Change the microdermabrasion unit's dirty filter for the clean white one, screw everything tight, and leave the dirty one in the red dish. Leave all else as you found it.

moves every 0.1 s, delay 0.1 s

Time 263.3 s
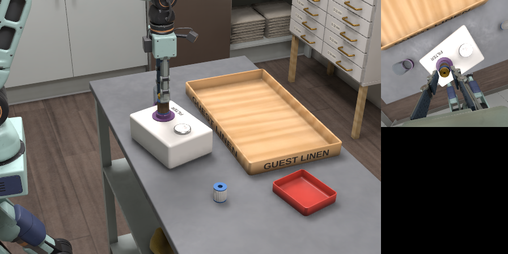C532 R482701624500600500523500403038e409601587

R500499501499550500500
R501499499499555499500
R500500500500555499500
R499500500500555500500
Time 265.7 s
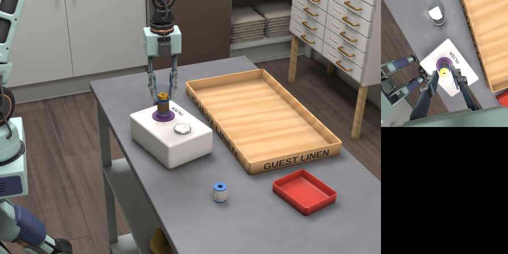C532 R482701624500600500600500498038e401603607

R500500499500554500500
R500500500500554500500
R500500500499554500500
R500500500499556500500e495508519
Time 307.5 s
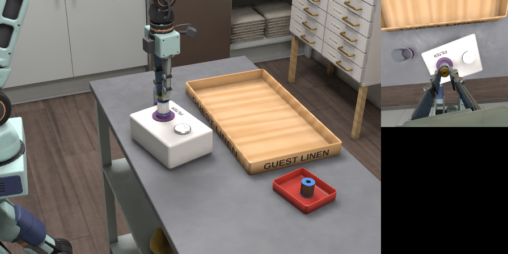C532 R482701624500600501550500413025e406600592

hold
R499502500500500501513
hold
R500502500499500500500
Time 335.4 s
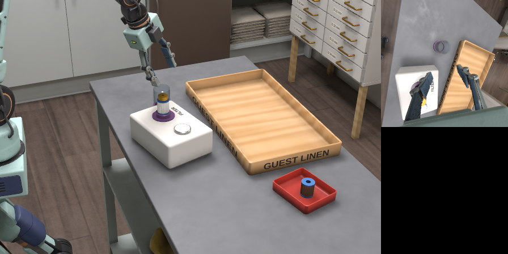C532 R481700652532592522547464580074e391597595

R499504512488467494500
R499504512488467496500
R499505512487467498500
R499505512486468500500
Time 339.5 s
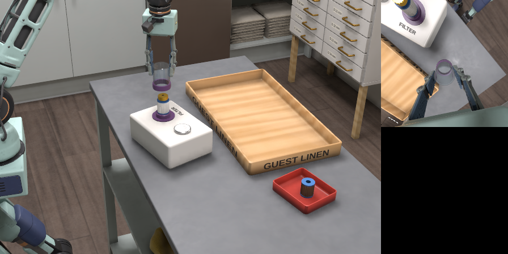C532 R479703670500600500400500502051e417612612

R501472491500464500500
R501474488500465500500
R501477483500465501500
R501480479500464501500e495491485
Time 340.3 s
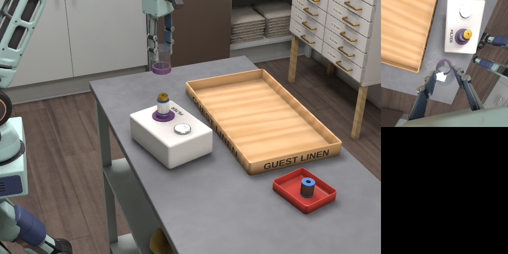C532 R480685656500600500447500415051e414606600

R502497470500464501500
R502498471500464501500
R502498470500464501500
R501497470500465500500
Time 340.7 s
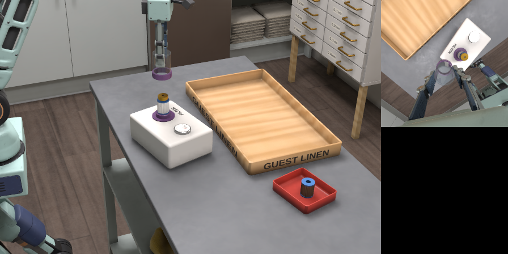C532 R481684643500600500499500400051e411602591

R501498474500472500500
R501499481500483500500
R501500485499489501500e503499485
R501500486499491501500e511502474
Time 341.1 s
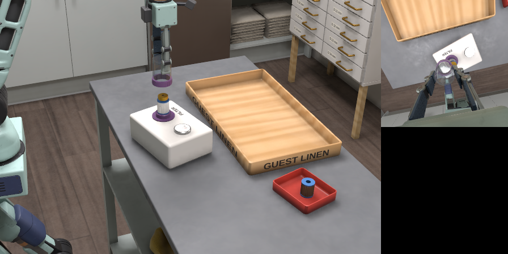C532 R482683631500600500541500409051e409600584

R502501484500492500500e511504468
R501504485501495500500e507503475
R500507489e503501484
R500505495e502501493
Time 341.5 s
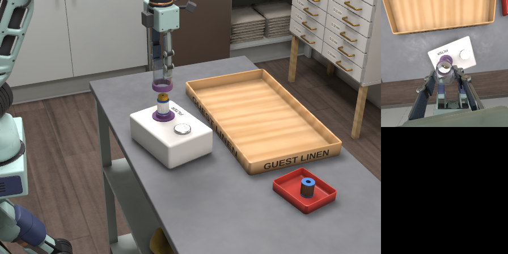C532 R482684624500600500550500413051e412601573

hold
hold
R500512500
R501525500
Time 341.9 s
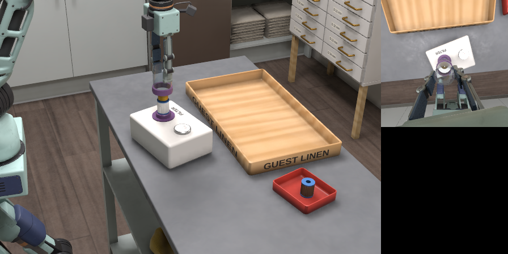C532 R482685624500600500550500413051e412601573

R501531500
R500528500
R499522500
R499515500
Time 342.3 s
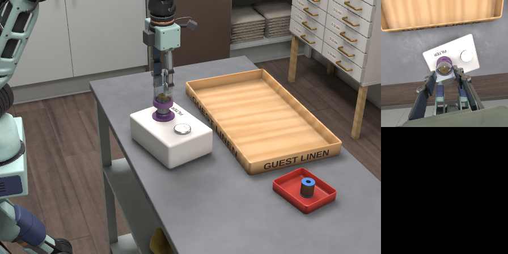C532 R482697624500600500550500413051e416603572

R500511499
R500509500
R500505500
hold
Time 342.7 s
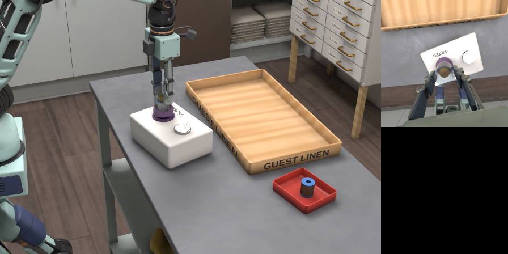C532 R482702624500600500550500413051e417604572

hold
R500504500500523500500
R500504500500546499500
R500504500499555499500
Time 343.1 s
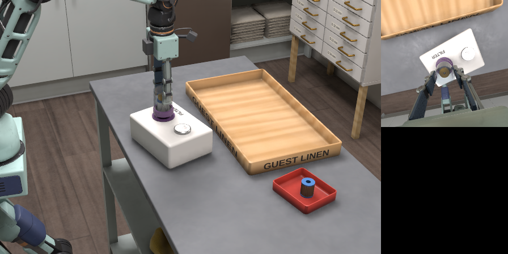C532 R482702624500600500528500404051e417604573

R500504500499555500500
R500504500499555500500
R500504500499556500500
R500504499499556500500
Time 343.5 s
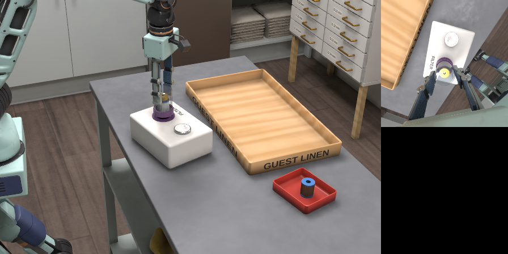C532 R482702624501600501439501421051e413602578

R500504499499556501500
R500504499499556501500
R500503499499556501500
R500503499499556501500
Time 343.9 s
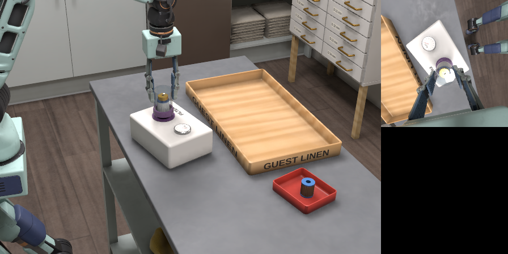C532 R482703624501600501402501481051e412601581

R500503499499556501500
R500503499499555501500
R499503499499556501500
R499503499499557501500
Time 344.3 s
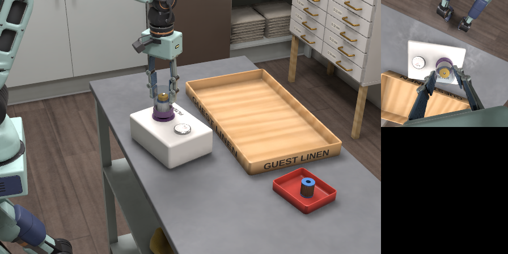C532 R482703624501600500421500561051e411601584

R499503499499555500500
R499503499499555500500
R499503499499555500500
R499503500499557500500
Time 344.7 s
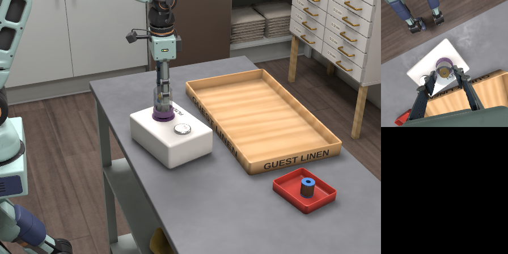C532 R482703624501600501502499600051e409601588

R499503500499556500500
R499503500499555500500
R499503500499556501500
R499503500499556501500
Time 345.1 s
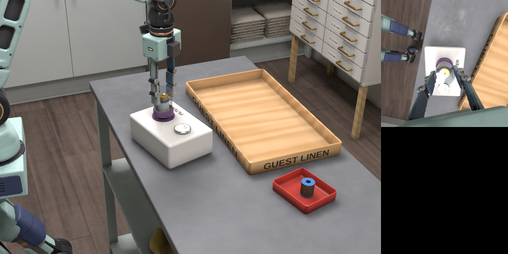C532 R482703624501600501569499572051e408601590

R499503500499555501500
R499503500499556501500
R499503501499555501500
R499503501499556501500
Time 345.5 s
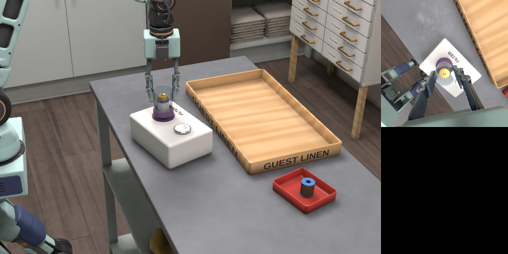C532 R482703623501600500600499498051e407601592

R500503501499557501500
R500503501500556500500
R500503500500552500500
R500503500500533500500
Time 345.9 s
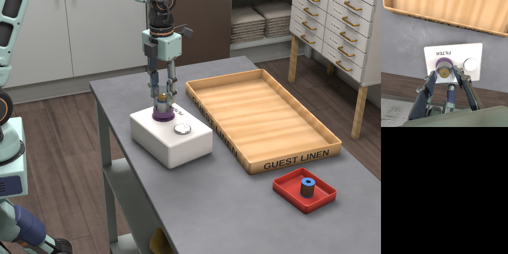C532 R482703624500600500566500425051e406601595

hold
hold
hold
R500503500500500500517
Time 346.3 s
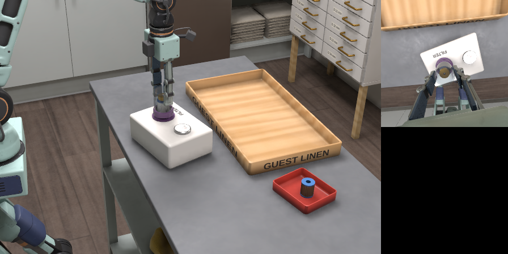C532 R482703624500600500550500413051e405601596

hold
hold
hold
hold
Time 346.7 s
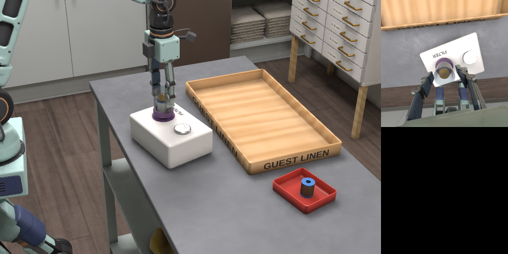C532 R482704624500600500550500413068e405601596

hold
R500500500500488500500
R500500500500466500500
R500500500500450500500
R500500500500446501500
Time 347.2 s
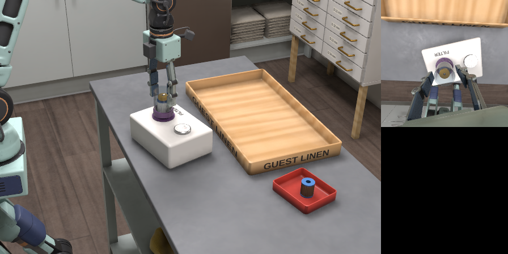C532 R482704624500600500576500435068e406601595

R500500500500445501500
R500500500501445500500
R500500500501445500500
R500500500500446500500
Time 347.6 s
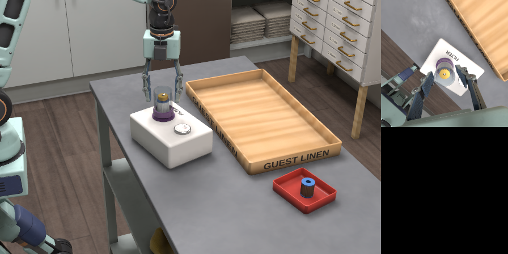C532 R482704624500600500600500503068e407601593

R500500501500446501500
R500500500500445501500
R500500499501445500500
R500500500501446500500e504500490
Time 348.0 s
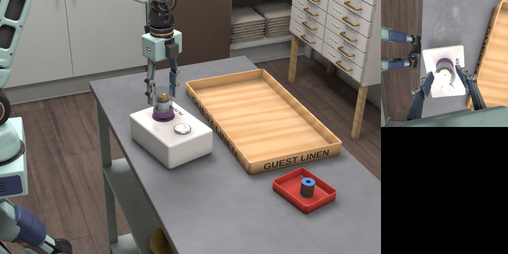C532 R482704624500600500564500576068e408601590

R500499500500445500500
R500500500500444501500
R500500500500445501500
R500500500501446500500
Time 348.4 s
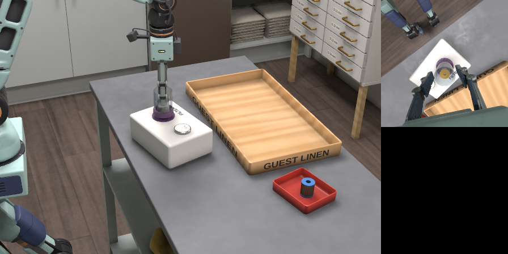C532 R482704624500600500477500597068e410601586

R500500500501444500500
R500500500500445500500
R500500500500446501500
R500500500500445501500
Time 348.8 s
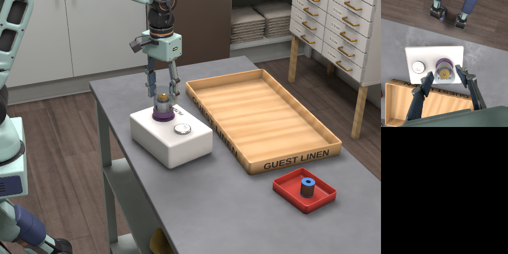C532 R482704624501600500418500557068e411601584

R500500500501445500500
R500500500501444500500
R500500500500446500500
R500500500500445500500
